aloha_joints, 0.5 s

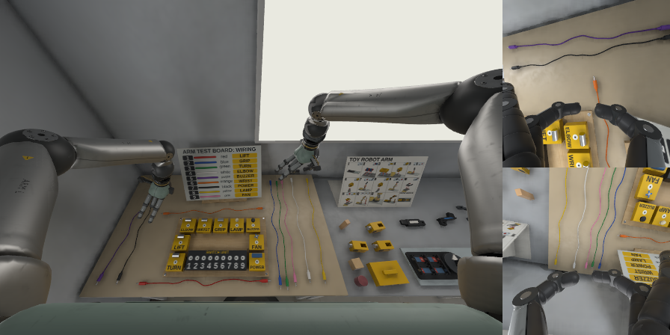R joints 107 28 -126 86 -63 16 43, 597 -213 287, 0 0 -100, -25 97 0, 16, tips 0 -19 129, 23 102 129, 0 15 130, -23 102 129. L joints 89 36 -130 77 -71 -5 -60, 527 425 149, -11 38 -92, 96 -20 -19, 18, tips 0 21 129, 23 -102 130, 0 -15 130, -23 -102 130. Torso joints 879. Base. Head 0 49. Camera 135 1 842, 66 0 -75, 0 -100 0
[1.558, 0.629, -2.261, 1.345, -1.231, -0.080, -1.052, 0.14, 0.000, 0.021, 0.129, 0.023, -0.102, 0.130, 0.000, -0.015, 0.130, -0.023, -0.102, 0.130, 1.861, 0.489, -2.191, 1.497, -1.105, 0.282, 0.743, 0.13, 0.000, -0.019, 0.129, 0.023, 0.102, 0.129, 0.000, 0.015, 0.130, -0.023, 0.102, 0.129, 0.879, 0.000, 0.000, 0.000, 0.001, 0.851]

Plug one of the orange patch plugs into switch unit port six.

[1.301, 0.479, -2.193, 0.987, -1.189, -0.130, -0.913, 0.13, 0.000, 0.018, 0.129, 0.023, -0.102, 0.129, 0.000, -0.016, 0.131, -0.023, -0.102, 0.129, 1.860, 0.489, -2.192, 1.497, -1.103, 0.281, 0.743, 0.13, 0.000, -0.018, 0.129, 0.023, 0.103, 0.129, 0.000, 0.016, 0.130, -0.023, 0.103, 0.129, 0.880, 0.000, 0.000, 0.000, 0.004, 0.851]
